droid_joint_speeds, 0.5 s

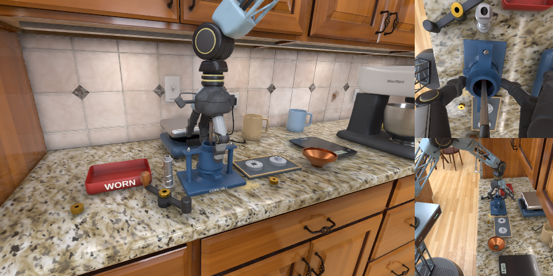R joints -31 34 14 100 -11 47 38, 565 453 1021, 1 0 -100, 98 22 1, 69, tips 0 -48 176, 30 122 159, 0 44 178, -30 122 159. Torso joints 545. Camera 24 553 1234, 94 -15 -31, -16 -99 2

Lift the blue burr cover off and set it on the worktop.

[0.00, -0.03, 0.01, -0.01, 0.01, 0.04, -0.01, 0.66, 0.000, 0.019, -0.004, 0.000, -0.023, 0.016, 0.000, -0.023, -0.008, 0.000, -0.022, 0.016, 0.000]
